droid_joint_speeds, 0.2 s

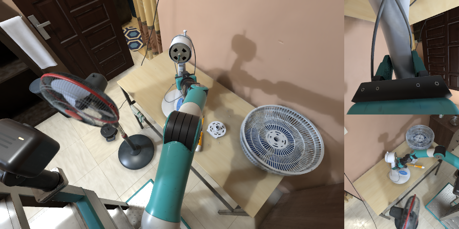R joints -30 52 75 -27 -5 -17, 781 356 947, 43 77 -47, -87 50 1, 46. Torso joints 604. Camera 359 -86 1589, 31 41 -86, 74 -67 -6

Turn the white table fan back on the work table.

[-0.02, -0.13, 0.35, -0.16, -0.15, -0.20, 0.93, 0.000]
